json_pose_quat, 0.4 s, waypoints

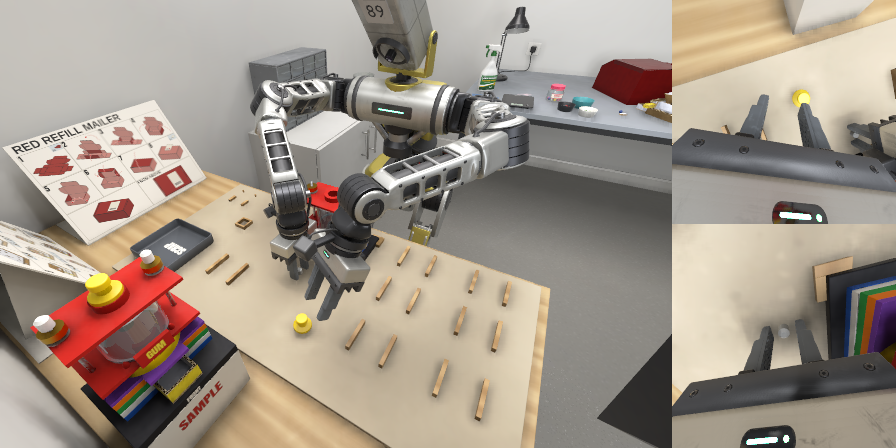R 535 -31 842, 0 0 -100, -100 0 0, 30. L 658 115 947, 37 -21 -91, -50 -87 0, 40. Base. Camera 930 336 1398, -66 -43 -62, -52 85 -3
{"right": {"position": [0.535, -0.031, 0.842], "rotation": [0.002, 0.708, -0.707, 0.001], "gripper": 0.030}, "left": {"position": [0.658, 0.115, 0.947], "rotation": [0.056, 0.944, -0.250, 0.209], "gripper": 0.040}, "base": [0.000, 0.000, 0.000]}

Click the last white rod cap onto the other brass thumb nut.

{"right": {"gripper": 0.008}}
